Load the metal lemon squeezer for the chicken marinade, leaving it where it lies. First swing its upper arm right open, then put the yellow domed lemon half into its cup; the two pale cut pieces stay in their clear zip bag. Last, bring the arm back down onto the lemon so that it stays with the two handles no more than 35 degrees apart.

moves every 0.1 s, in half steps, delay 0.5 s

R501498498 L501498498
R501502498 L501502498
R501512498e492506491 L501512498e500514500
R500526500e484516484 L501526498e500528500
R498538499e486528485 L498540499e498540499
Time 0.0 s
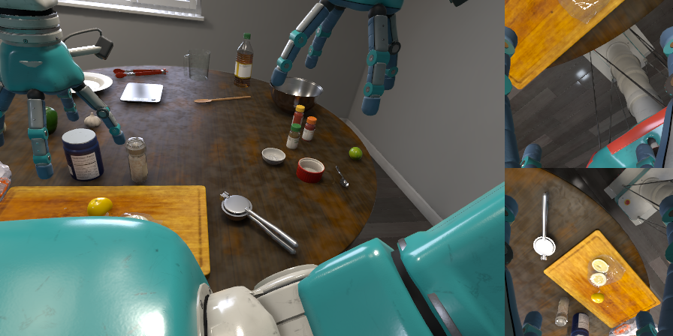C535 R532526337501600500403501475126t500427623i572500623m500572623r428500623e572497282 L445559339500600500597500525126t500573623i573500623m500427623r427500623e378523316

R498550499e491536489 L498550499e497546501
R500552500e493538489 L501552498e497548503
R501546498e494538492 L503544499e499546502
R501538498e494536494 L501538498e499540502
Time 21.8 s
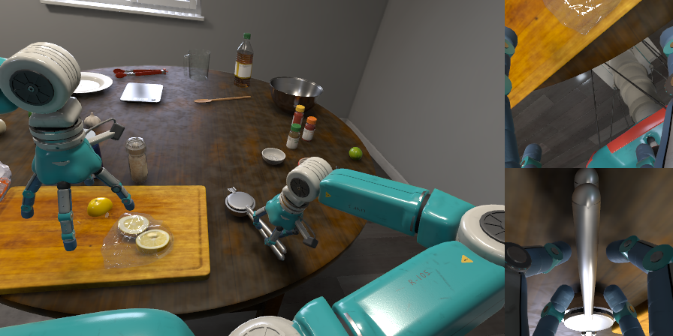C535 R533634375483595525404478516041t500473623i527500624m500527623r473500623e588564309 L445591339500600500597500525126t500573623i573500623m500427623r427500623e378554317

hold
R502494501
R502492501
hold
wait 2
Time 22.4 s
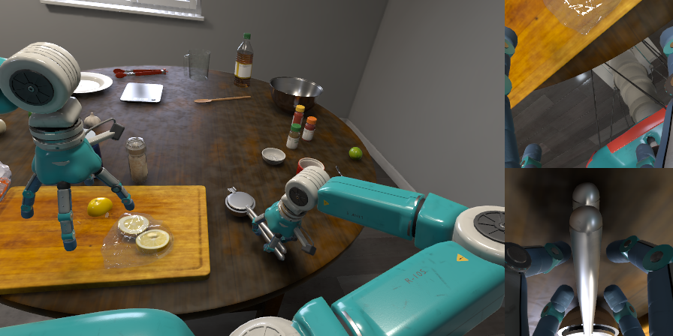C535 R533638375483595525404478515041t500473623i527500624m500527623r473500623e588565310 L445591339500600500597500525126t500573623i573500623m500427623r427500623e378554317

Rt500513500i491500501
hold
Rt500510500i491500500
Ri493500499
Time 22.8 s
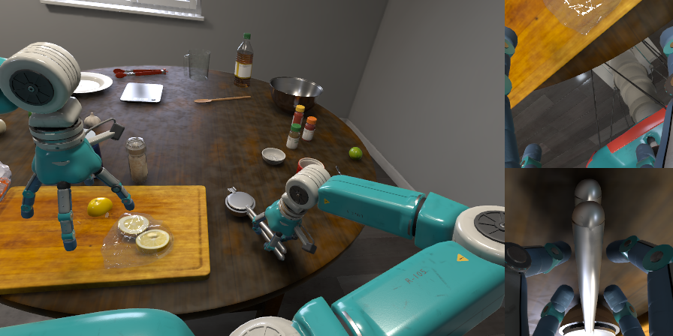C535 R533637375483595525404478515041t500473623i527500624m500527623r473500623e588565310 L445591339500600500597500525126t500573623i573500623m500427623r427500623e378554317

hold
Ri497500499
hold
hold
hold
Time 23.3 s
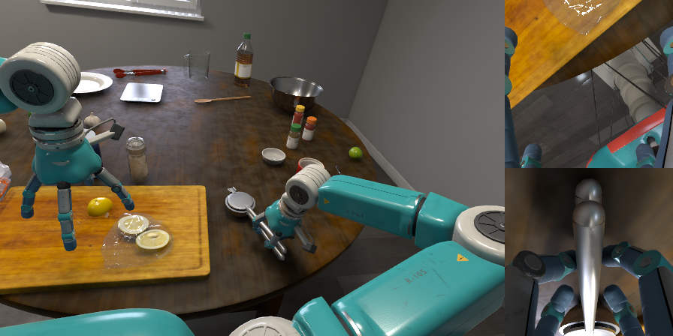C535 R533637375483595525404478515030t500484623i520500625m500527623r473500623e588565310 L445591339500600500597500525126t500573623i573500623m500427623r427500623e378554317

Rt500502500i498500500
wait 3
Rt500502499
Ri498500499
Rt500503498
Ri497500499
Ri496500499
hold
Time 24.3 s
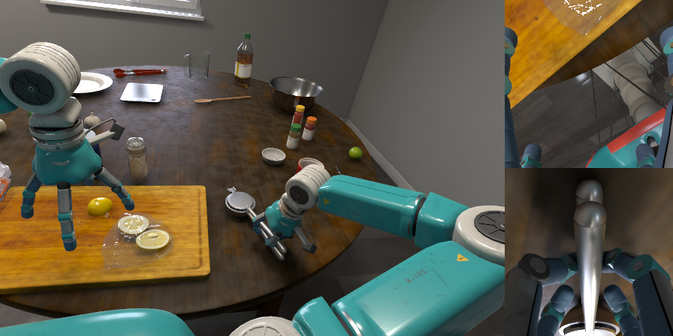C535 R533637375483595525404478515027t500487623i514500623m500527623r473500623e588565310 L445591339500600500597500525126t500573623i573500623m500427623r427500623e378554317

Rt500500501
Rt500498501
R501494498t500498502i499500499
R503484499500498500500
R504472501499496497500t500501500i501500500
R508462507499492497500t500501499i502500500
R509456510497488497500i503500501
R508468507498490499500
hold
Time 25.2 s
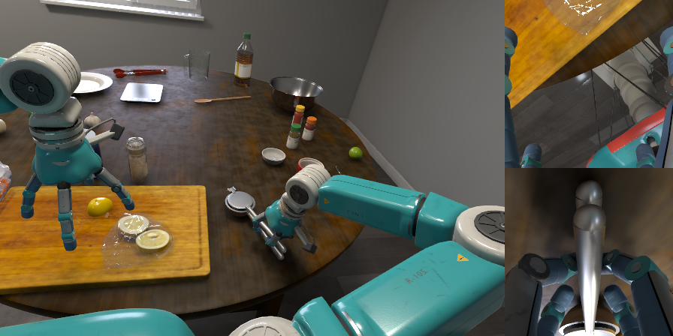C535 R533637375483595525404478515028t500486624i512500623m500527623r473500623e588565310 L445591339500600500597500525126t500573623i573500623m500427623r427500623e378554317

Ri498500499
Ri496500498
R498488499i494500498
R497478501498500499500i493500497
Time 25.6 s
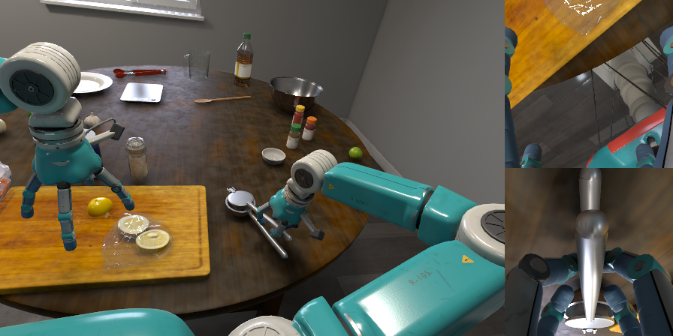C535 R535629377483596523402480509027t500487623i515500624m500527623r473500623e588564309 L445591339500600500597500525126t500573623i573500623m500427623r427500623e378554317

R497460509497496497500i493500498
R497444516496492494500i495500498
R496432524494488494500i498500500
R494432530493484496500i502500501
R488434534494486494500t500501499i505500501
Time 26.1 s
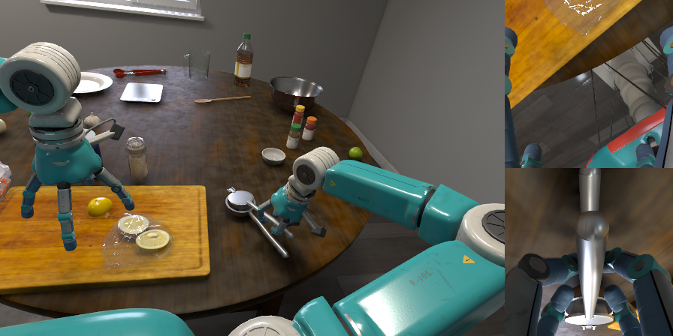C535 R535628377482596522402480509027t500487623i514500623m500527623r473500623e588564309 L445591339500600500597500525126t500573623i573500623m500427623r427500623e378554317

R480436533494490494500t500501500i507500502
R469436534492494491500i506500501
R462436538493498489500i501500500
R456440542491500489500t500500499i498500499
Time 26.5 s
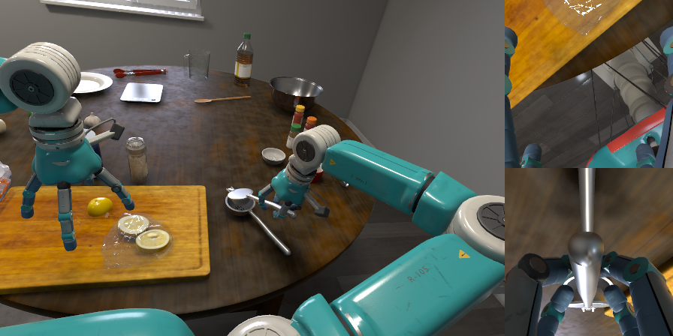C535 R534618380484597518402483504028t500486623i510500622m500527623r473500623e586563313 L445591339500600500597500525126t500573623i573500623m500427623r427500623e378554317

R451444545489500488500i497500499
R449454544491500489500i497500499
R447460545491500490500i495500499
R458470536492500491500t500501500i494500498
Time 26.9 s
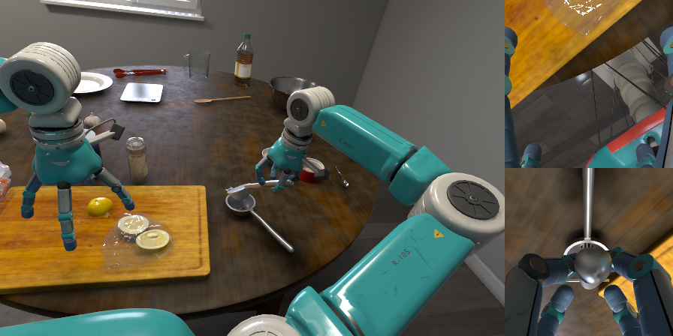C535 R531604388487599511401488497027t500487623i516500624m500527623r473500623e578562324 L445591339500600500597500525126t500573623i573500623m500427623r427500623e378554317

R471482524496500494500t500501501i494500498
R486490510i499500500
R497496503i502500501
Ri503500501
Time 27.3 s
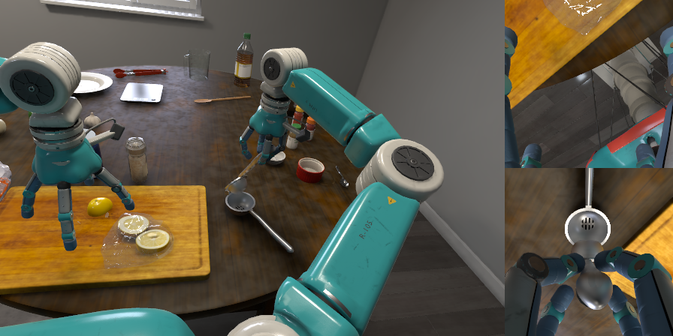C535 R521593398496600504400496497028t500486623i515500624m500527623r473500623e562560339 L445591339500600500597500525126t500573623i573500623m500427623r427500623e378554317

hold
Rm500498500r502500500
Rm500493501r507500501
Rm500493501r507500501
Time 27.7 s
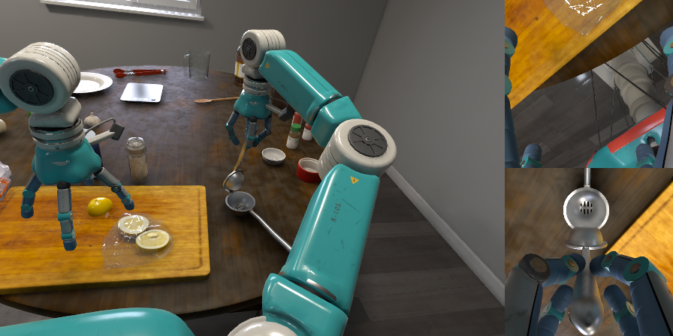C535 R514589404500600500400500497027t500487623i510500622m500527623r473500623e550558346 L444591339500600500597500525126t500573623i573500623m500427623r427500623e378554317

Rm500492501r508500501
Rm500490499r510500499
hold
hold
Rt500500499r504500499
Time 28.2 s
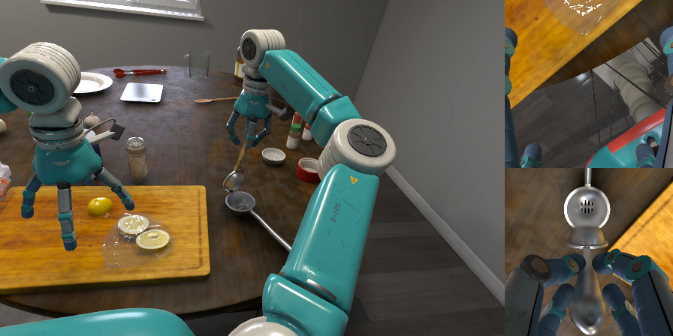C535 R514589404500600500400500497024t500487624i513500623m500524624r476500624e550558346 L445591339500600500597500525126t500573623i573500623m500427623r427500623e378554317

Rm500496499r506500498
Rt500500498m500494498r508500497
Rt500500498m500493497r509500496
Rt500501498i499500499m500493497r510500496
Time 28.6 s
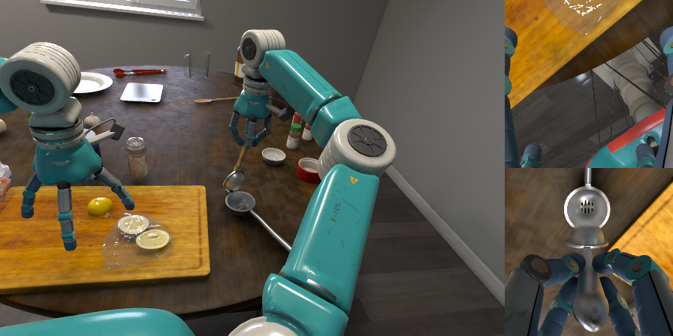C535 R514589404500600500400500497015t500487624i513500623m500515624r484500624e550558346 L445591339500600500597500525126t500573623i573500623m500427623r427500623e378554317

Rt500502499m500492496r510500495
Rt500503500i497500498
hold
hold
R501494496
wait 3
R494494504500502500500
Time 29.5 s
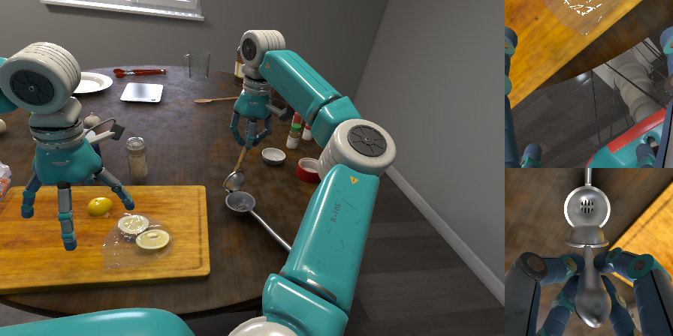C535 R514589404500600500400500497014t500486623i514500623m500513623r487500623e550558346 L445591339500600500597500525126t500573623i573500623m500427623r427500623e378554317

R485492512502504501500
R473490523503506503500
R463490534504506506500
R457492540508504507500
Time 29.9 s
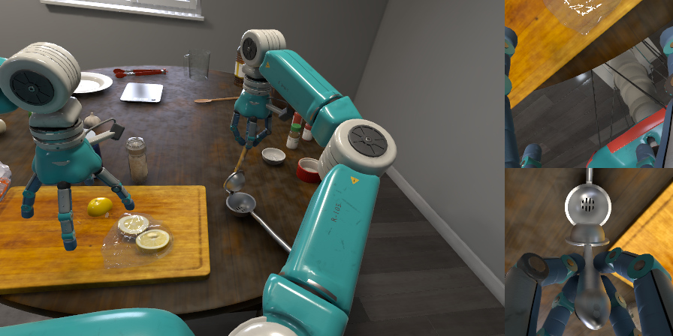C535 R514589404500600500400500497014t500487623i514500623m500513623r487500623e550558346 L445591339500600500597500525126t500573623i573500623m500427623r427500623e378554317

R456496542510502508500
R457500540509500510500t500500501i499500500m500501500r499500500
R460502537509500510500i499500501r498500500
R469504529508500509500i498500501r497500500
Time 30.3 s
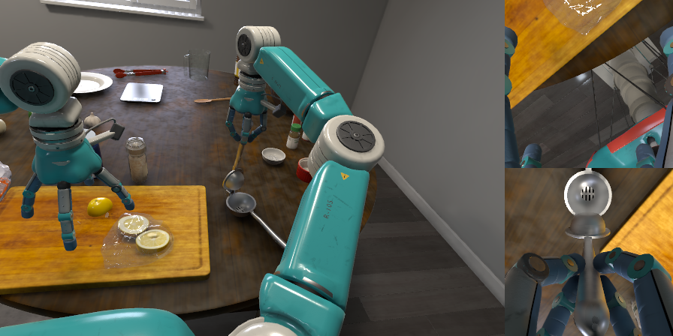C535 R510588408498600501400498501013t500487623i514500623m500513623r487500623e546557347 L445591339500600500597500525126t500573623i573500623m500427623r427500623e378554317

R482504517506500506500i497500501m500499499
R494500506m500497499r501500500
Rt500501499i497500500m500495499
Rt500502498i498500498m500494498r503500500
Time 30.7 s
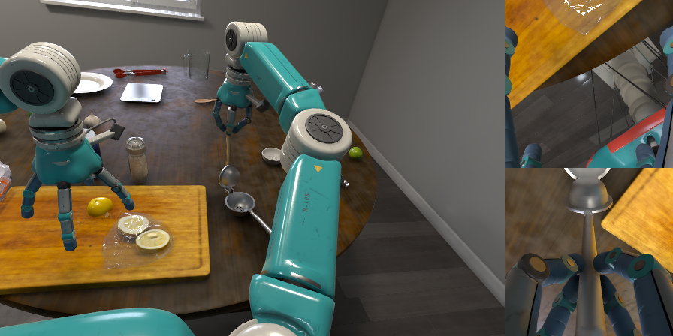C535 R501588417492599508400492501014t500486623i514500623m500514623r487500623e535558351 L445591339500600500597500525126t500573623i573500623m500427623r427500623e378554317

R501498498
hold
Rt500501500i501500499m500499499r502500499
Rt500486500i507500499r503500498
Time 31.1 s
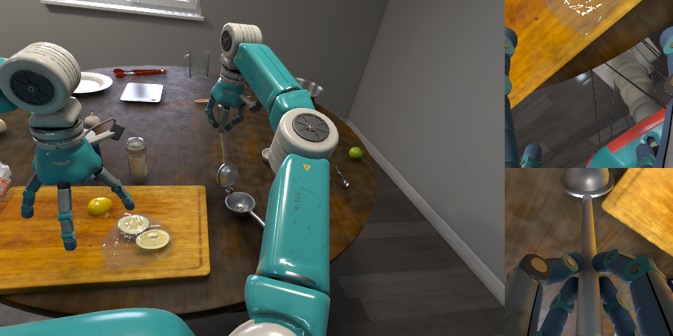C535 R497588421489599511401489501015t500486624i513500624m500515624r484500624e530559352 L445591339500600500597500525126t500573623i573500623m500427623r427500623e378554317

Rt500489497i507500499r504500497
Rt500488498i507500499m500498499r505500497
Rt500496500i509500501r502500499
Rt500500502i506500501m500499500r499500501
Rt500503502m500500501
Ri501500501
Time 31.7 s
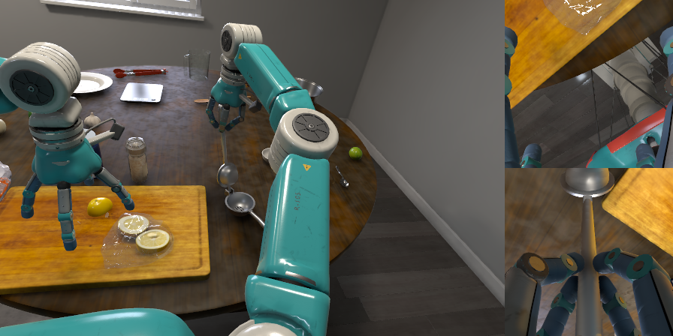C535 R497588421489599511401489501017t500484623i515500623m500514623r486500624e530559352 L445591339500600500597500525126t500573623i573500623m500427623r427500623e378554317

Rr499500501
hold
hold
R492504504502500501500
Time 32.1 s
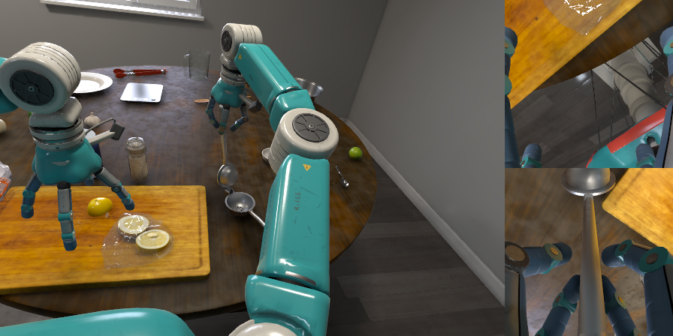C535 R497588421489599511401489501026t500474622i524500623m500513623r488500622e531559352 L445591339500600500597500525126t500573623i573500623m500427623r427500623e378554317

R483514511503500503500
R472532520504500506500
R464548530508498509500
R461562533509498510500
R462568529509498510500
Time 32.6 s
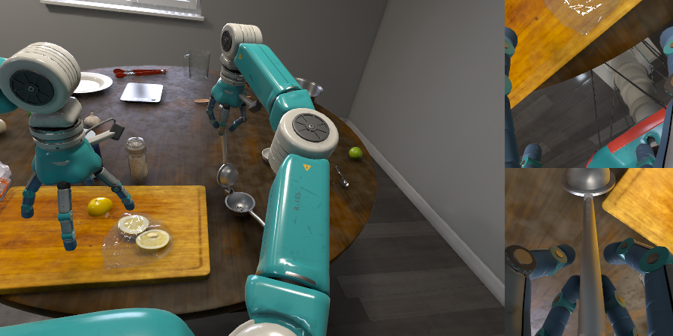C535 R497589421489599511401489501023t500476623i525500624m500513624r487500623e531559352 L445591339500600500597500525126t500573623i573500623m500427623r427500623e378554317

R466574524508498509500
R471578522508498509500
R472580520506496506500m500500499r501500499
R473580516507496504500
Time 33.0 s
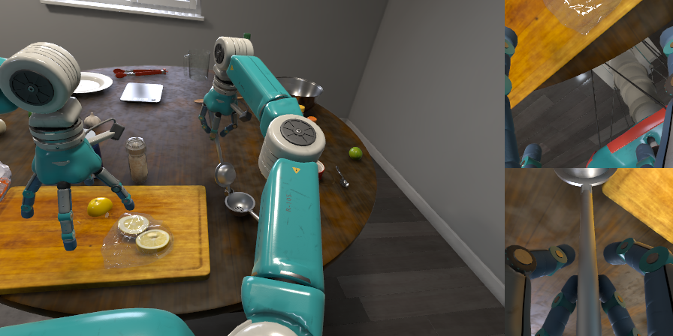C535 R491597427484598515401484499023t500476623i525500624m500513624r487500623e527563354 L445591339500600500597500525126t500573623i573500623m500427623r427500623e378554317

R475580512505498504500m500500498
R482580509504498506500m500500498r501500499
R490570503
R496556499503498503500
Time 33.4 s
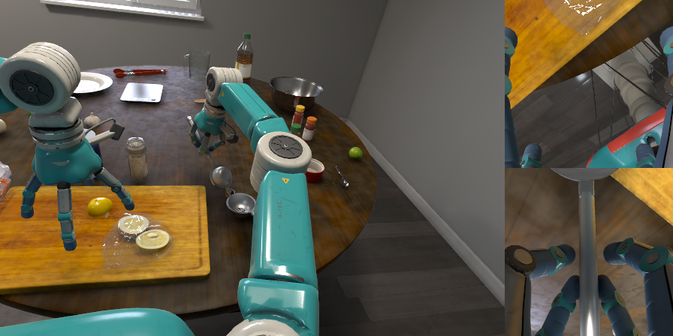C535 R484614433478595521402478497024t500476623i525500624m500513624r486500624e524572356 L445591339500600500597500525126t500573623i573500623m500427623r427500623e378554317

R499540496m500500502r500500501
R501528496m500498502r499500502
R503512497m500496501r499500502
Rm500497501r499500501
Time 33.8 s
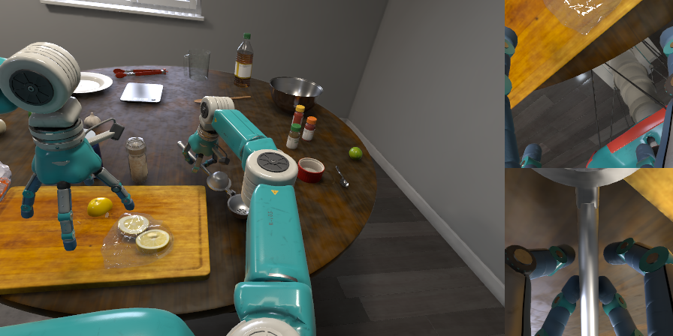C535 R479632436475594523403476494024t500476623i525500624m500513622r487500623e521582357 L445591339500600500597500525126t500573623i573500623m500427623r427500623e378554317

Rt500499500m500498500
R501498498t500498500m500499499r501500498
Rt500497500m500508500r493500500
Ri501500500r493500499
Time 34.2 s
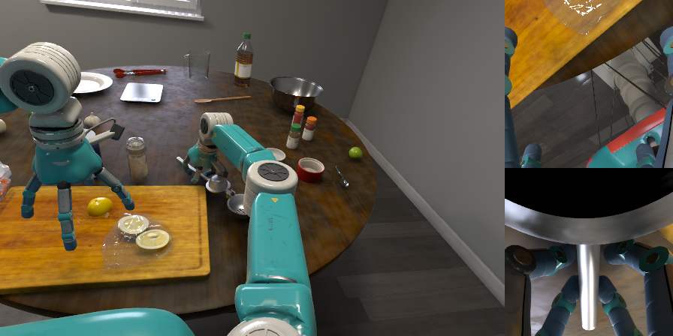C535 R479641436474594524403475492023t500477623i525500624m500514624r486500624e522588357 L445591339500600500597500525126t500573623i573500623m500427623r427500623e378554317

Rt500497501m500508500r492500500
Rt500498501i502500500m500505501r495500501
Ri501500500r498500501
Rt500499502m500501501r500500501
Rt500500501
